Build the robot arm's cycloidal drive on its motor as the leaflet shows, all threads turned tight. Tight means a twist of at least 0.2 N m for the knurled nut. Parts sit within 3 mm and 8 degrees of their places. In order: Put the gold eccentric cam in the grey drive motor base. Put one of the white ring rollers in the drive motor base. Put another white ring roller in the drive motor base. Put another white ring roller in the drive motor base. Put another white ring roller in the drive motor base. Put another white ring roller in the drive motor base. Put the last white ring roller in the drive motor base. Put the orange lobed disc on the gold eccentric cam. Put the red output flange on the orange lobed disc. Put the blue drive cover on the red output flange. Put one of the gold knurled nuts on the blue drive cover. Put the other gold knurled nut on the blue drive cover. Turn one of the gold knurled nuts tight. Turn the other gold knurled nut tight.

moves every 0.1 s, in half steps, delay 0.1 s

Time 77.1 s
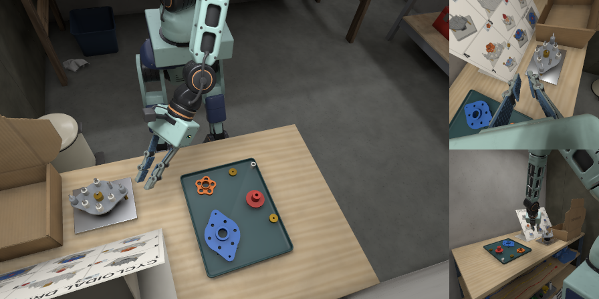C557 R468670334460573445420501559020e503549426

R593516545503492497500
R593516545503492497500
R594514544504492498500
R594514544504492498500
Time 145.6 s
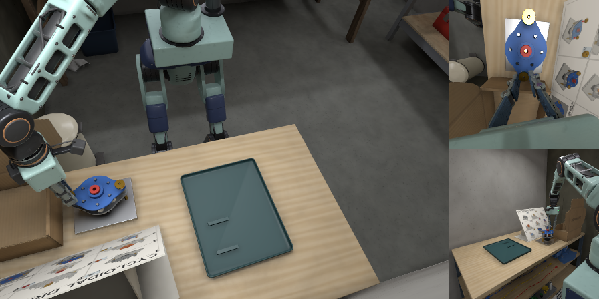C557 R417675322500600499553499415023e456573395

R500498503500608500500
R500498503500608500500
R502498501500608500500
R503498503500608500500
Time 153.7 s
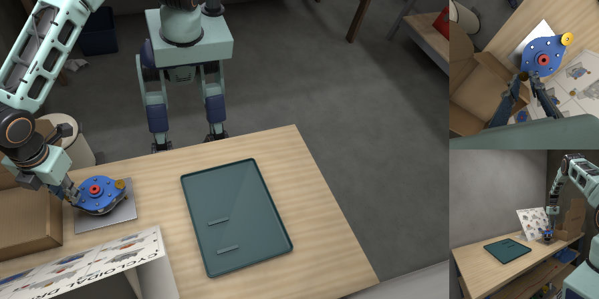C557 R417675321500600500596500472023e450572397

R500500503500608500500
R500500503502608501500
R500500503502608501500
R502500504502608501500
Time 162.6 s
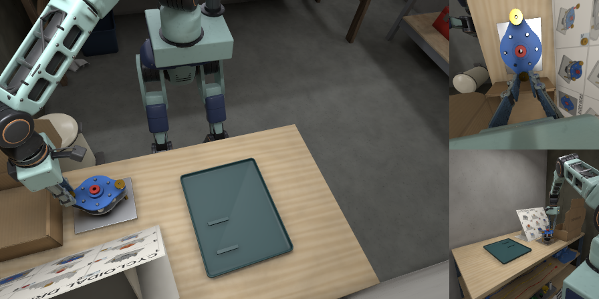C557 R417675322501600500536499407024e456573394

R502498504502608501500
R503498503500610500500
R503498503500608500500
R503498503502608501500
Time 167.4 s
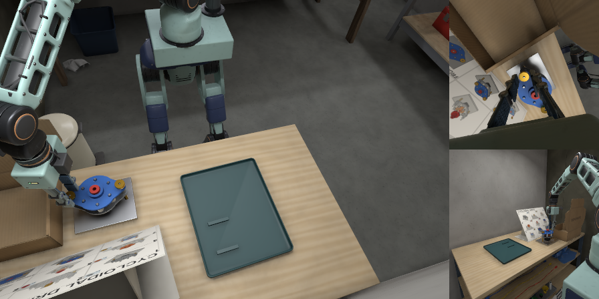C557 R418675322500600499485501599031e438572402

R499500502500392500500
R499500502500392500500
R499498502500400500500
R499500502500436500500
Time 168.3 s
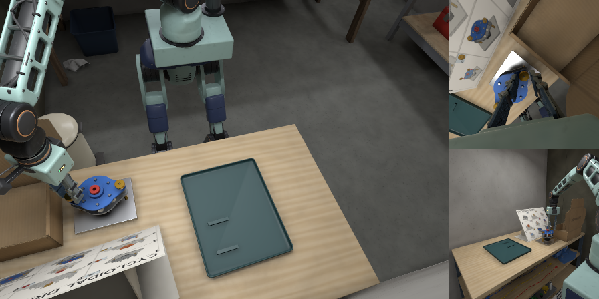C557 R418675323501600499405501531031e431574405

hold
hold
hold
hold
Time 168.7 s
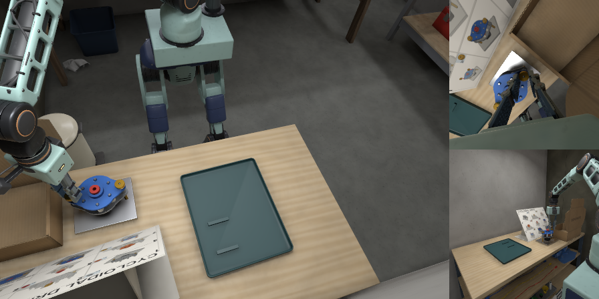C557 R418675323501600499405501531023e431574405

R501500498498524499500
R501502498500568500500
R503502497500598500500
R501502498500608500500
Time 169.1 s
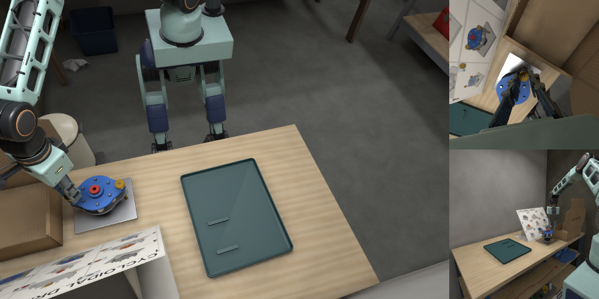C557 R418675323501600499415501553023e432573404

R501500498500610500500
R501500498500608500500
R500500497500608500500
R498500499502608501500
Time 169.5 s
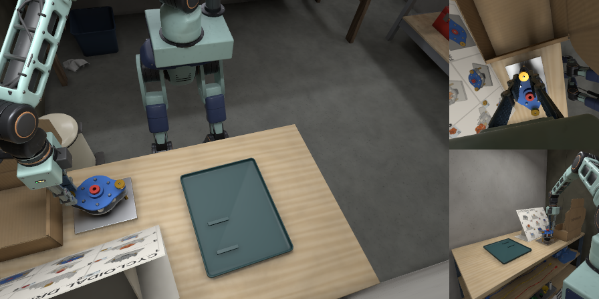C557 R418675322501600499480502598023e438572402

R498500499502608501500
R498500499502608501500
R497500500502608501500
R497500500502608501500
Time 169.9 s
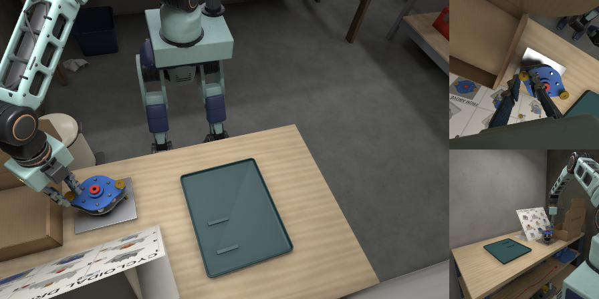C557 R418675322500600499558501581023e443571400

R499500502502608501500
R499500502502608501500
R497500503500608500500
R499500504500608500500
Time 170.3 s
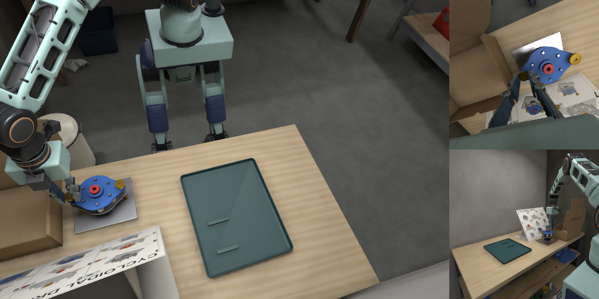C557 R418675321500600499599500513023e449572398

R499500504503610500500
R499500504503608500500
R502500504501606498500
R502500504500608500500
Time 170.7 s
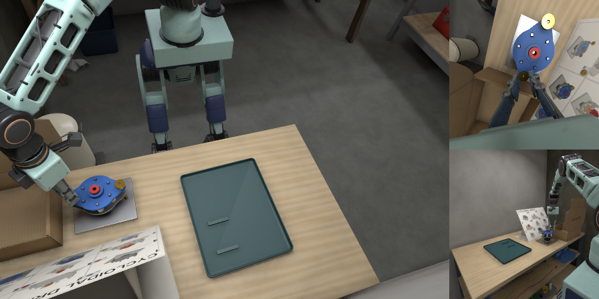C557 R417675322500600500576500436023e453573395

R502500504502608501500
R502500504503608500500
R503498503501608498500
R503498503500608500500
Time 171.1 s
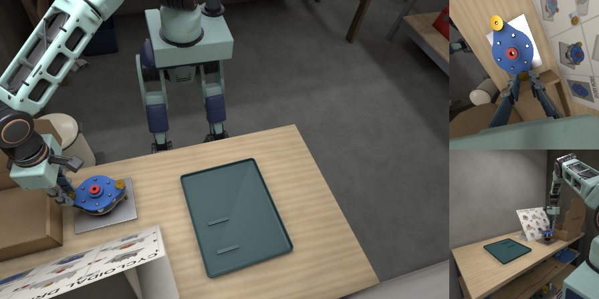C557 R417675322501600500505499400023e458574393

R503498503502606501500
R504498501502606501500
R504500501500608500500
R504500501500608500500
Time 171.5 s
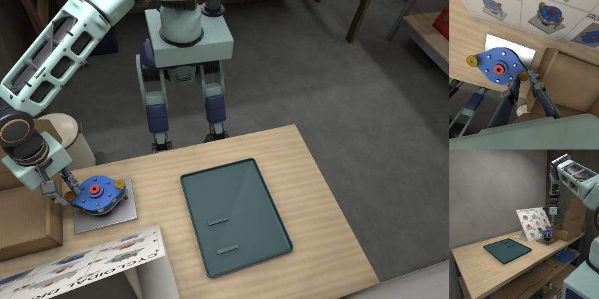C557 R417675323500600499430500428023e463575392

R504500498500610500500
R504500498501608498500
R504500498500610500500
R503500500500612500500
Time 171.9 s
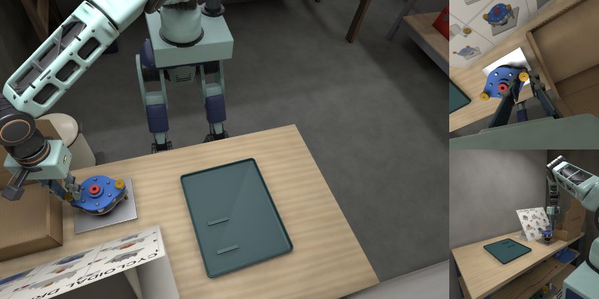C557 R417675323501600499400501501023e468578390

R503500500500586500500e523518488
R501500498500540500500
hold
hold
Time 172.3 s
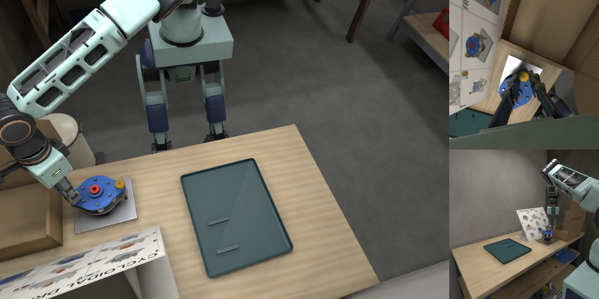C557 R417675323500600499417501556024e473581388

R502500501501502498510
R502500501501500498507
R500500500500500500500
hold
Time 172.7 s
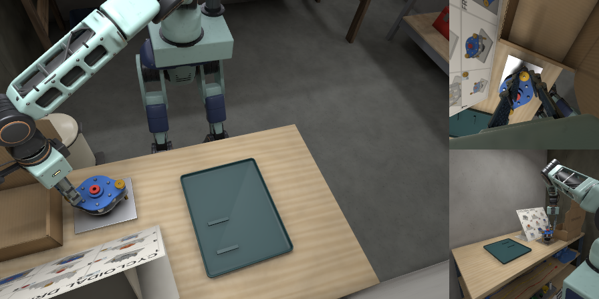C557 R418675323501600499418501557033e472581388

hold
hold
R499498502500454500500
R499498502500408500500
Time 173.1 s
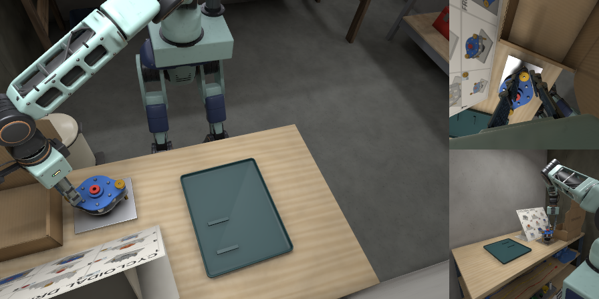C557 R418675323500600499416501554031e472581388

R497496500500392500500
R498496499500392500500
R498496499500390500500
R497496500498390499500
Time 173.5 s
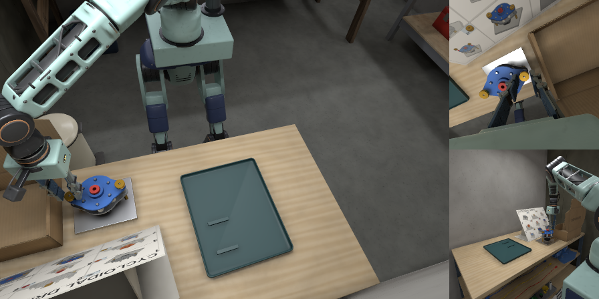C557 R417675323500600500403500475031e468578390

R500498500498392499500
R498496499500392500500
R498496499500392500500
R498498499500392500500
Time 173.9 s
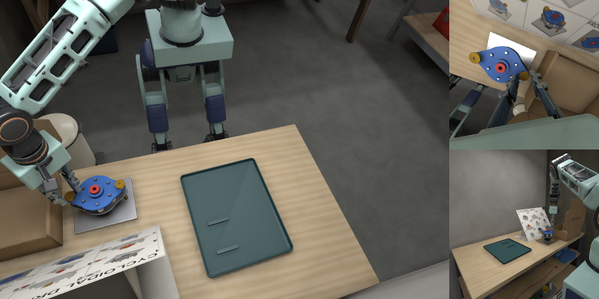C557 R417674322500600500453500412031e463575392

R498496499500392500500
R501496498500392500500
R501498498498390499500
R501498498498390499500
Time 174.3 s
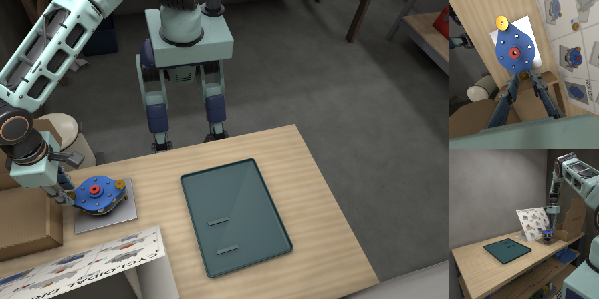C557 R417673322500600500532500405031e458573394

R501496498500390500500
R501496498500392500500
R501498498500392500500
R500498500500390500500
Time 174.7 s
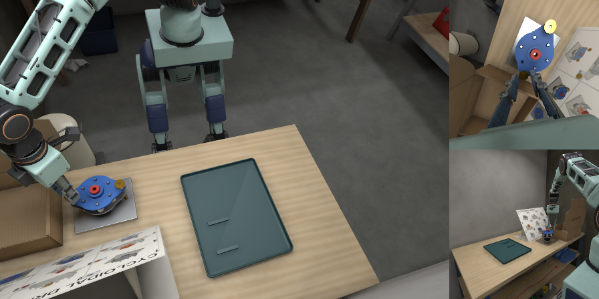C557 R417672322500600500592500460031e453571396

R503496500500392500500
R503496500500392500500
R502496501500392500500
R502498501500392500500
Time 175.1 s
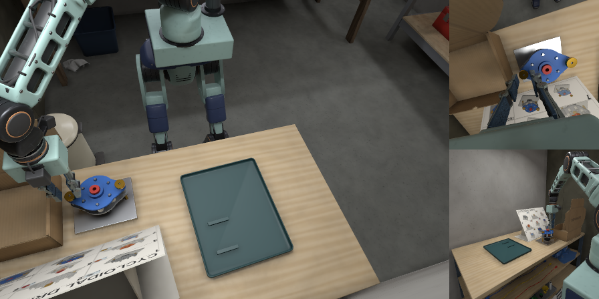C557 R418672322500600499592500540031e448570399

R502498501500390500500
R502498501500390500500
R502498501500392500500
R500498503500392500500
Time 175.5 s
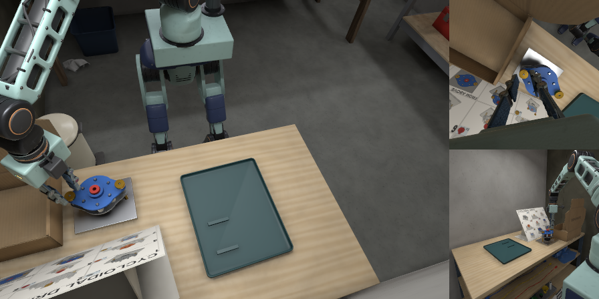C557 R418671322500600499532501595030e443570401

R500498503500392497500
R499498502500392497500
R499498502500390500500
R503496503499398502500
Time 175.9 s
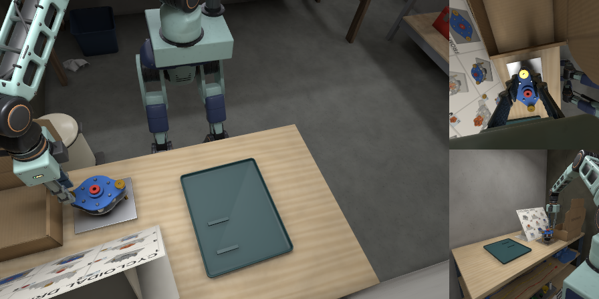C557 R418670322501600499453502588031e437570404

R518490507500428500500
R532484512500458500500
R549488516500468500500
R557494520500468500500
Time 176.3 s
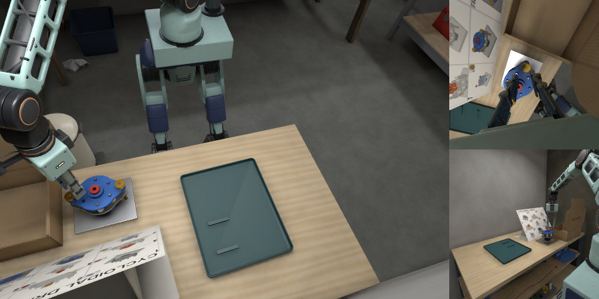C557 R423668324501600498417501555031e435568406

R560498520500466500500
R561498521501466498500
R561498521501466498500
R557500520500466500500
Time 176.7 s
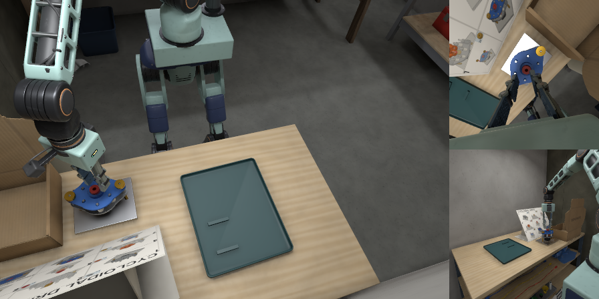C557 R437667329501600499405501532031e439563410

R548508518500470500500
R538518511501478498500
R520530507501488498500
R506536502
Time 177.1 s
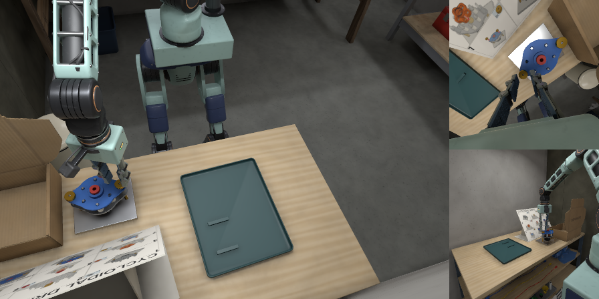C557 R446670332501600499401501512031e441560411

R500524500
hold
hold
hold
hold
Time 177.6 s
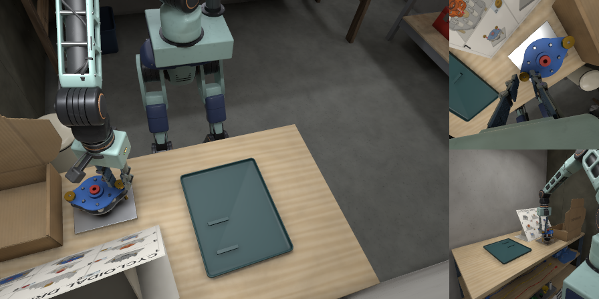C557 R447674332501600499401501511031e441562410

R498498499
hold
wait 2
R500500500500500500469
hold
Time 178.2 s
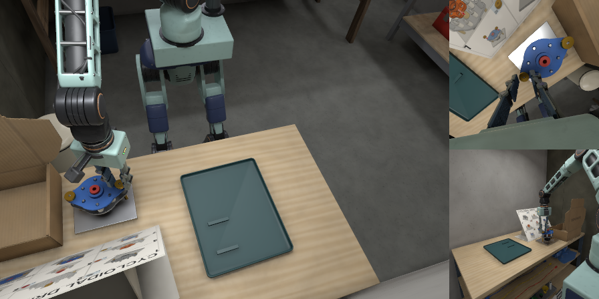C557 R447674332501600499401501511030e441562410

hold
hold
hold
hold
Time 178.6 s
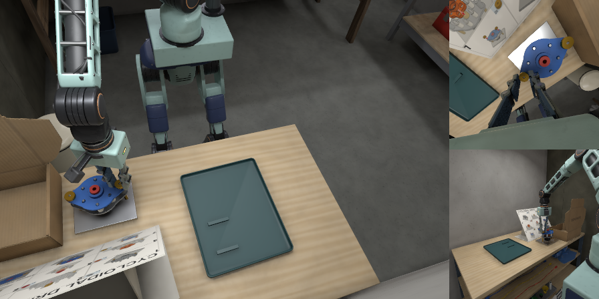C557 R446674332501600499401501511024e441562410

R502500501500526500500
R502500501500570500500
R503502500500598500500
R503502500500608500500
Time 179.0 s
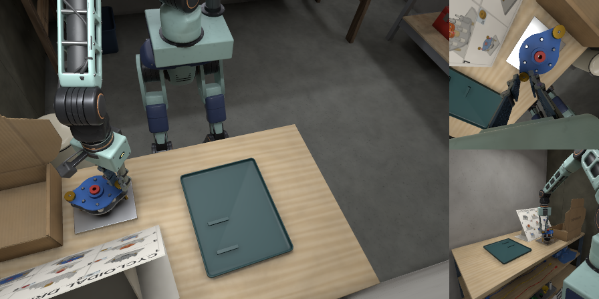C557 R446674332501600499410502544024e443561410

R503502500500610500500
R503502500502608501500
R503502500502608501500
R503502500500610500500
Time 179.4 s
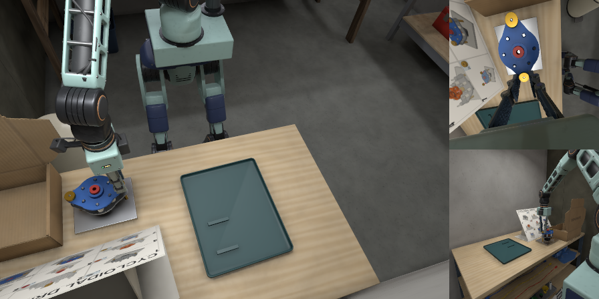C557 R447674332500600499472501596024e450559408

R501500498500608500500
R501500498500608500500
R501500498500610500500
R501500498500610500500
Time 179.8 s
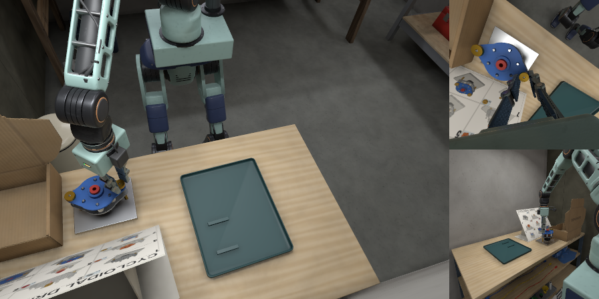C557 R446674331500600499552501585024e457558407

R500500497500608500500
R500500497500608500500
R500500497500610500500
R498500499500610500500
